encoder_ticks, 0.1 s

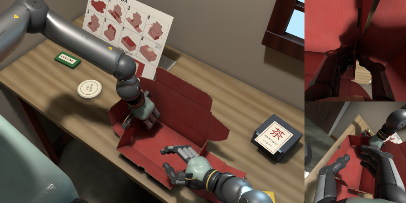R joints 57 63 -91 108 -20 29 83, 441 -86 147, 2 92 -38, 64 28 71, 26, tips 0 -23 145, 23 21 146, 0 21 146, -23 20 146. L joints 86 26 -118 95 -50 -20 67, 568 107 40, 29 -7 -96, 0 100 -7, 0, tips 0 9 144, 23 -8 146, 0 -6 147, -23 -6 147. Torso joints 820. Base. Camera 66 -349 990, 47 41 -78, 65 -76 -1
2692,2761,1016,3279,1818,2377,2996,26,0,-23,145,23,21,146,0,21,146,-23,20,146,3030,2339,706,3124,1476,1826,2807,0,0,9,144,23,-8,146,0,-6,147,-23,-6,147,820,0,0,2048

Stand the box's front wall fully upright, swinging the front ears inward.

2662,2730,1008,3228,1838,2393,2968,26,0,-23,145,23,22,147,0,21,147,-23,21,147,3025,2336,704,3118,1478,1829,2804,0,0,-3,139,23,1,142,0,4,142,-23,-3,145,820,0,0,2048
